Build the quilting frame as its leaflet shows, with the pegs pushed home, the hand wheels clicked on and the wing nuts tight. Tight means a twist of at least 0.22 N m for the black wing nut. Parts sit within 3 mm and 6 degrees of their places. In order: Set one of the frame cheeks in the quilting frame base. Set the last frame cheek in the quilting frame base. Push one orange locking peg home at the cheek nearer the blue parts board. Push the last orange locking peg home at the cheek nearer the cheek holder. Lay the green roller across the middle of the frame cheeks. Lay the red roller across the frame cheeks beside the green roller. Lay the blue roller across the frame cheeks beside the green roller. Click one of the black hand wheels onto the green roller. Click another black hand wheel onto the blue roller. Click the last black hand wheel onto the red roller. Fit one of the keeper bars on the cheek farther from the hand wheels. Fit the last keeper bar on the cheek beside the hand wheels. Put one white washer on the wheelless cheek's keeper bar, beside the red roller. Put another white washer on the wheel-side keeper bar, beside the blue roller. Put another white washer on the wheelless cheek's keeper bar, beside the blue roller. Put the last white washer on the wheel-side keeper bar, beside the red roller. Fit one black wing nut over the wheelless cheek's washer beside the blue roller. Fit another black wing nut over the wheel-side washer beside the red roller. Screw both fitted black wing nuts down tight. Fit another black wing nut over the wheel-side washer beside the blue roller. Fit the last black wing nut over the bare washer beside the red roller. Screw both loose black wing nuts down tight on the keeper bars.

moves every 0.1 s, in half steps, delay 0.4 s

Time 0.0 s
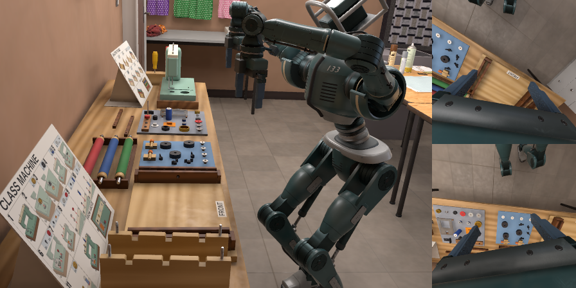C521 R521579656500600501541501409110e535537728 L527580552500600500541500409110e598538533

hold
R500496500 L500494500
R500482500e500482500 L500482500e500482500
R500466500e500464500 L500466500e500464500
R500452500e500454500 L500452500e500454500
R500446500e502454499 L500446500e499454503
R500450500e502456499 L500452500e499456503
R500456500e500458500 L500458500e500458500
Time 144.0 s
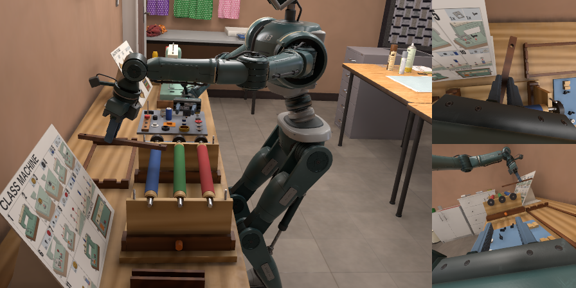C521 R475621649498499400400499502049e514595763 L433603522465594507519499598013e526554531

B505518561
B504515551
B503510535
B501504515
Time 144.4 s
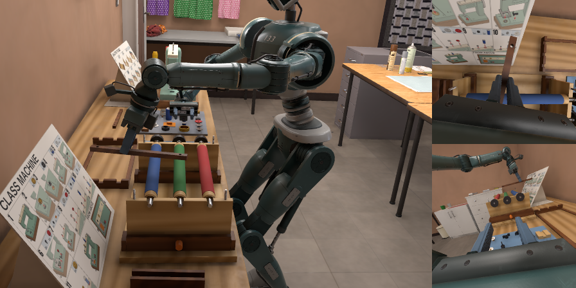C521 R476621631511499401401499489049e500595749 L450603500465594502506500600013e541554520

hold
hold
L499506503 B500500501
L498516501
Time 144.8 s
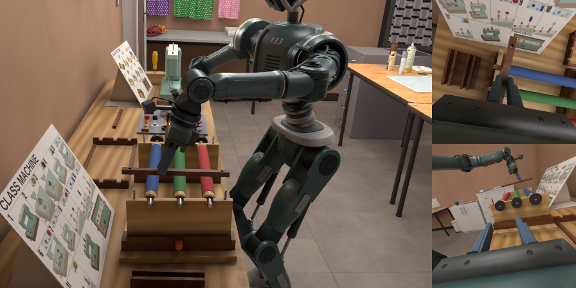C521 R480621610526499403403499474049e486595730 L474603476465594498491499600013e561554510

L498524501
L498522501
L501514502
hold
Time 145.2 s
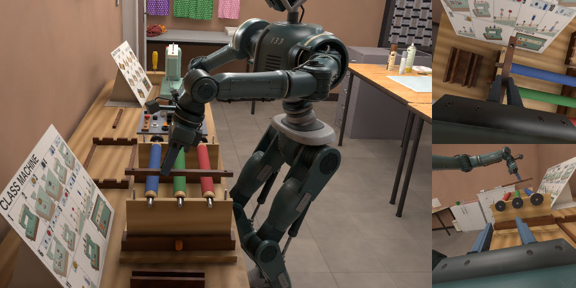C521 R480621610526499404404499474049e485595730 L475603476465594497491500600013e562554510

hold
L500500500
hold
hold
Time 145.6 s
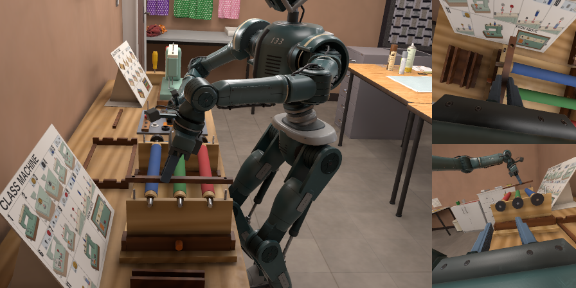C521 R480621609527499404404499473049e485595729 L475607476465594497490500600013e562555510

hold
L500504496
L502508490
L502510486
L501510488
L501510493
L499508498
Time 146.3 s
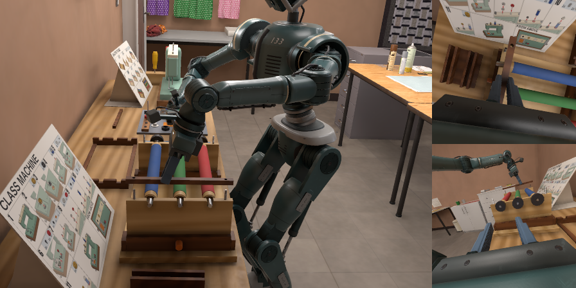C521 R480621609527499404404499473049e485595729 L475608475465594497490500600013e562556510

L499504498
hold
L500504500
L500510500
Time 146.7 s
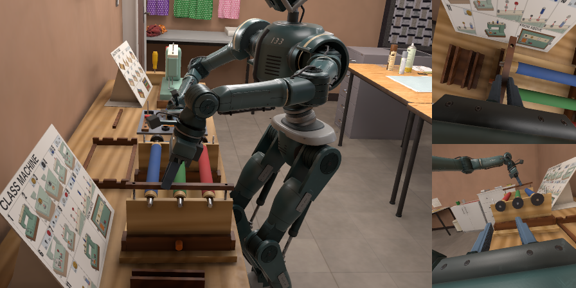C521 R480621609527499404404499473049e485595729 L475610473465594497490499600013e561557510

L500512500
L500510500
L500506500
hold
